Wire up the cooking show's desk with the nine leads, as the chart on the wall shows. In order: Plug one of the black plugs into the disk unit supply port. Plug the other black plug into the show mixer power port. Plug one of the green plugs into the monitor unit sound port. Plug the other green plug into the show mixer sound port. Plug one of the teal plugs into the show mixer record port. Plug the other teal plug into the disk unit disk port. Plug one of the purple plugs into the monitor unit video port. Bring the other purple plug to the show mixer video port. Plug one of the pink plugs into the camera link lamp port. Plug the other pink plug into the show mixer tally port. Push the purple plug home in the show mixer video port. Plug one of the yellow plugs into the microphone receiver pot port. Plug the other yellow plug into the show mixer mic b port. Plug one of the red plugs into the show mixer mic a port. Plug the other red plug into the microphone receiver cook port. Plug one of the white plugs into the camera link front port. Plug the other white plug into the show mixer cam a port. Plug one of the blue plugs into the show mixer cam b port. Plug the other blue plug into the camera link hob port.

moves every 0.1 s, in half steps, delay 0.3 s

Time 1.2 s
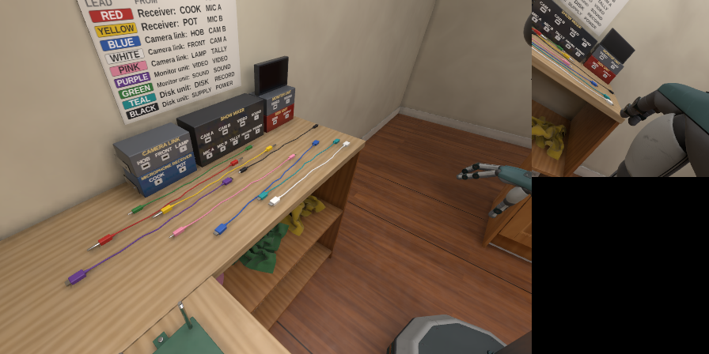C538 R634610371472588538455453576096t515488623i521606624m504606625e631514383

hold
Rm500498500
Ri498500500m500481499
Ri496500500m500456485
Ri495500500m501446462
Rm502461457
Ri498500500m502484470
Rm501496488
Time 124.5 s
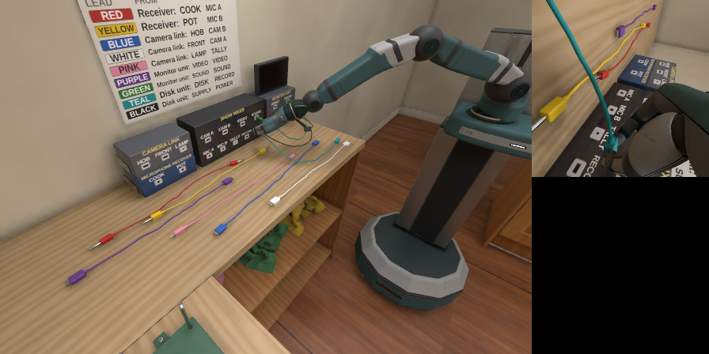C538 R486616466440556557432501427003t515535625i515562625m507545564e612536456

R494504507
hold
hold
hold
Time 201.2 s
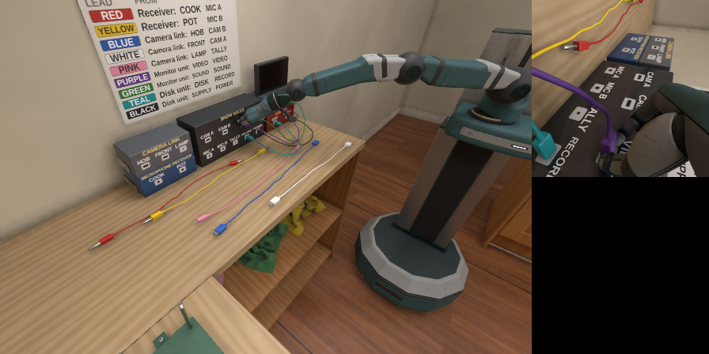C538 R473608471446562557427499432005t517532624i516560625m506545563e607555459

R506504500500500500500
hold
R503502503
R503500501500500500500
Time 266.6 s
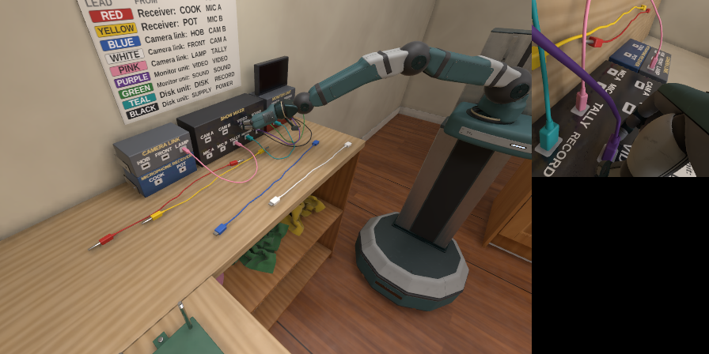C538 R475609471432541561433500425017t516524624i515570625m506543571e609547458

R555466453500494500500
R541476467500496500500
R521490481
hold
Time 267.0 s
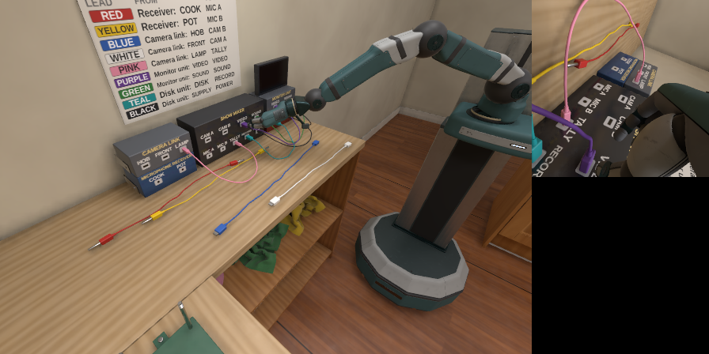C538 R485602462429540558437500423017t516524624i515569625m506543573e614531455

R500500500499500498500
hold
hold
hold
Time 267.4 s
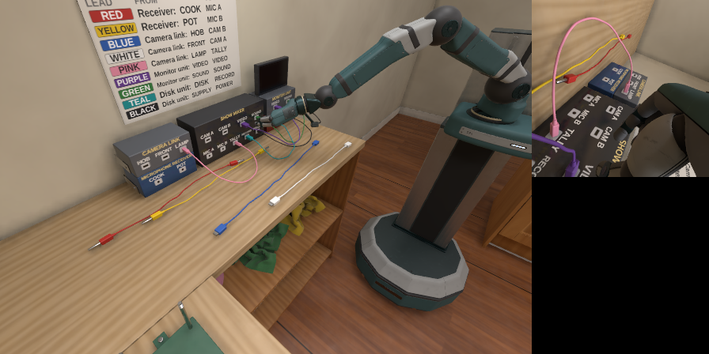C538 R490599457428540556438499421017t516524624i515569625m506543573e618525453

B503500500
B509500500
B516500500
B522500500
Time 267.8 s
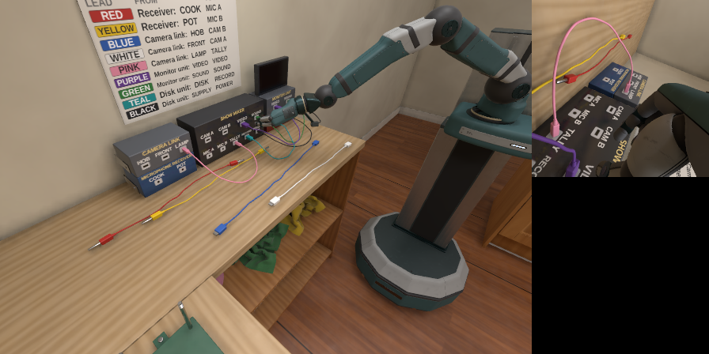C538 R490599457428541556438500421017t516524624i515569625m506543573e618525453

B528500500
B534500501
B540500501
B545500501
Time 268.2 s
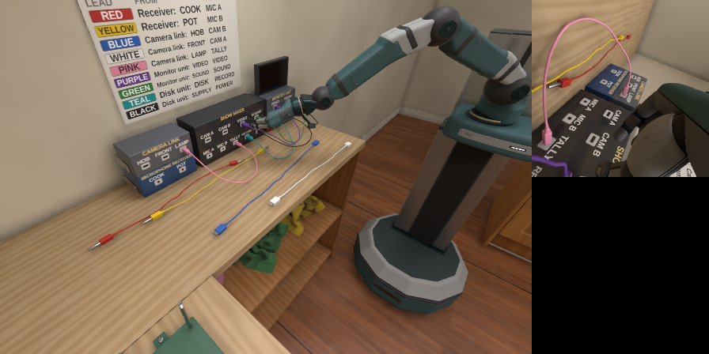C538 R486599452428541556438500421017t516524624i515569625m506543573e614525449

B550500501
B555500501
B559500501
B563500501
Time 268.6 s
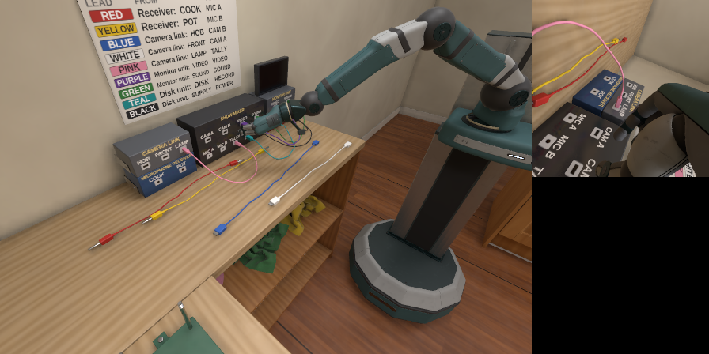C538 R475599440428541556438500421017t516524624i515569625m506543573e602525436

B566500501
B569500501
B571500501
B573500501
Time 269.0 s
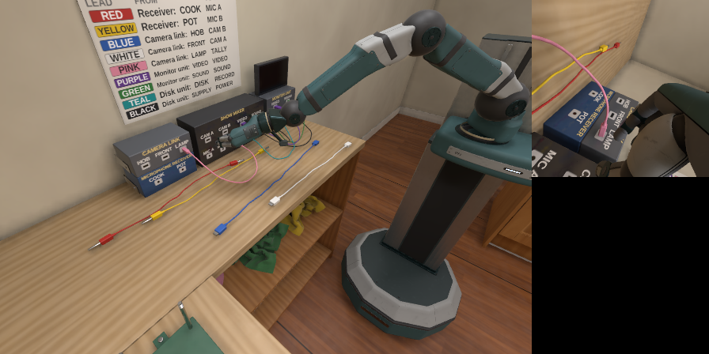C538 R458599420428541556439500421017t516524624i515569625m506543573e586525417

B573500501
B574500502
B574500502
B573500501
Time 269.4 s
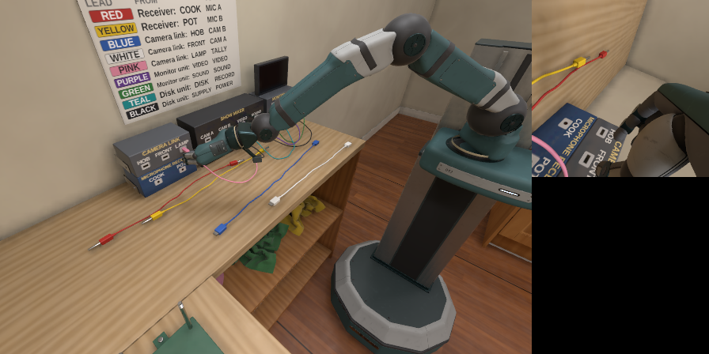C538 R438599397428541556439500421017t516524624i515569625m506543573e565525394

B572500501
B570500501
B568500501
B565500501
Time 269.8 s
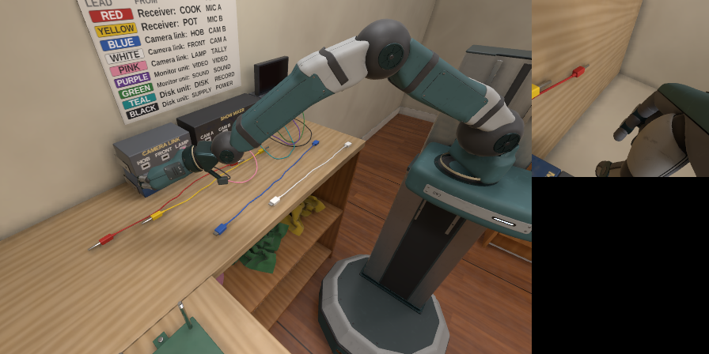C538 R417599373428541555439500421017t516524624i515569625m506543573e544525370

B562500501
B558500501
B553500501
B548500501
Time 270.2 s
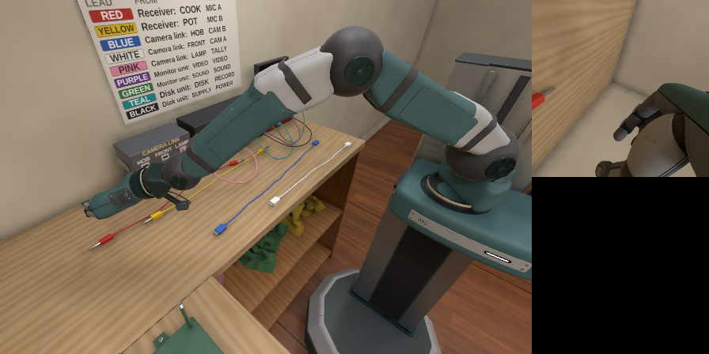C538 R397599350427541555439500420017t516524624i515569625m506543573e525525348

B543500501
B537500501
B532500501
B526500500
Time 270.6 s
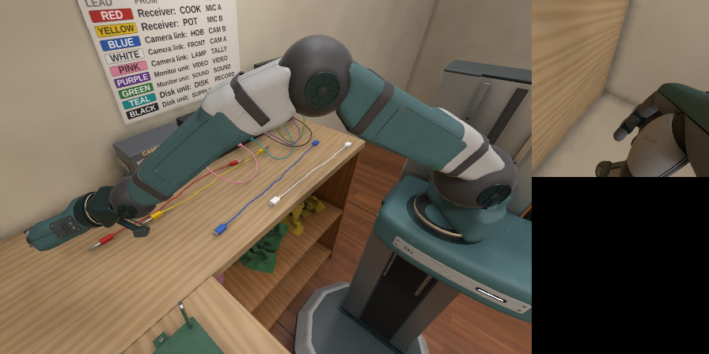C538 R382599332427541555440500420017t516524624i515569625m506543573e509525330

B520500500
B513500500
B506500500
hold
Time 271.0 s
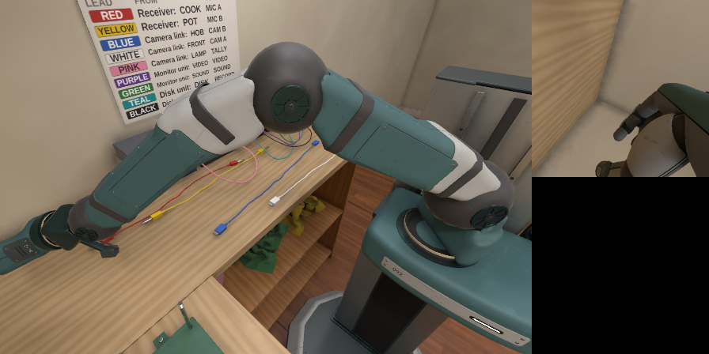C538 R373599321427541555440500420017t516524624i515569625m506543573e500525319

hold
R500500500
hold
hold
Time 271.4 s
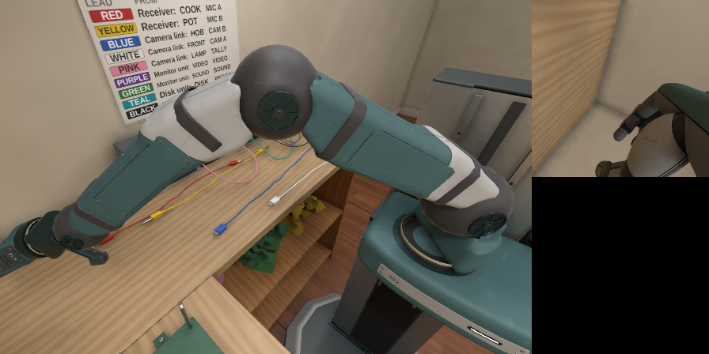C538 R370599318427541555440500420017t516524624i515569625m506543573e498525317

R503500503497502499500i500499500
R516506519483510494500t500502500i501496499
R534512538468518489500t500511498i501488497m500500498
R551516557453530484500t500503500i500496500m500500501
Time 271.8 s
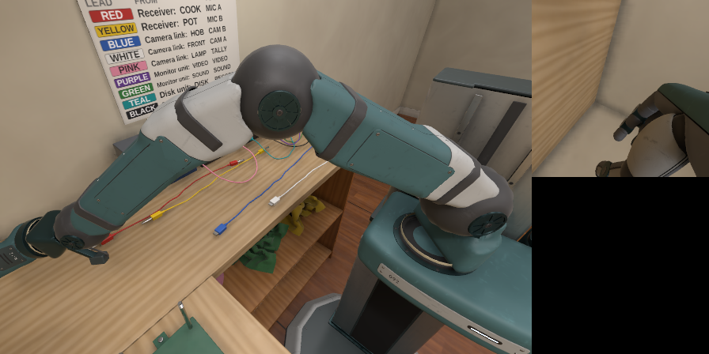C538 R370599318427541555440500420017t516524624i515569625m506543573e498525317

R560520571441538480500t501510498i501490498m500500499
R564524576438544479500t499496501i499506501m500501502
R565526578439546481500i499507501
R563526578440550483500m500500501
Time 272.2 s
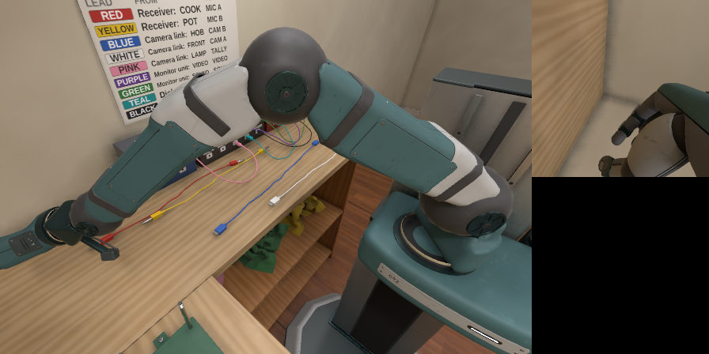C538 R378602325438558553430488430006t516530623i516562624m506543573e500520320

R563526578440552485500t500497501
R563526578444554488500
R563526578446556489500
R565528578447558491500
